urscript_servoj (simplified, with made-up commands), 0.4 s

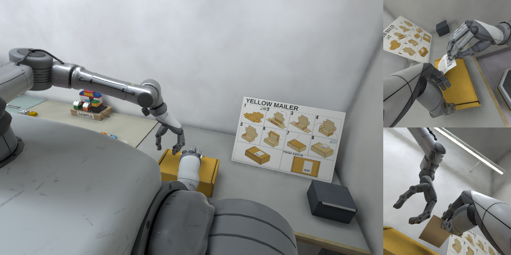R joints 1 18 -35 129 113 39 -111, 571 -70 952, 94 8 -34, 34 0 94, 0, tips 17 43 134, 25 55 136, 7 56 135, -11 54 131. L joints 82 44 -85 102 93 -51 1, 611 34 928, -16 17 -97, -29 93 21, 42, tips 14 -22 134, 25 -80 136, 6 -80 135, -11 -80 131. Torso joints 732. Base. Camera -45 -214 1437, 84 20 -50, 26 -96 6
right: servoj([0.0133, 0.3131, -0.6163, 2.2460, 1.9769, 0.6752, -1.9363])
right: rq_move(255)
right: set_thumb([0.017, 0.043, 0.134])
right: set_index([0.025, 0.055, 0.136])
right: set_middle([0.007, 0.056, 0.135])
right: set_ring([-0.011, 0.054, 0.131])
left: servoj([1.4333, 0.7697, -1.4884, 1.7777, 1.6308, -0.8878, 0.0228])
left: rq_move(153)
left: set_thumb([0.014, -0.022, 0.134])
left: set_index([0.025, -0.080, 0.136])
left: set_middle([0.006, -0.080, 0.135])
left: set_ring([-0.011, -0.080, 0.131])
set_torso([0.732])
set_base([0.000, 0.000, 0.0000])

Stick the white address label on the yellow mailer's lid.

right: servoj([0.0062, 0.3300, -0.6243, 2.2302, 2.0490, 0.7037, -1.9662])
right: set_thumb([0.014, 0.053, 0.130])
right: set_index([0.023, 0.048, 0.133])
right: set_middle([0.006, 0.052, 0.134])
right: set_ring([-0.011, 0.054, 0.130])
left: rq_move(152)
set_base([0.000, 0.000, -0.0001])
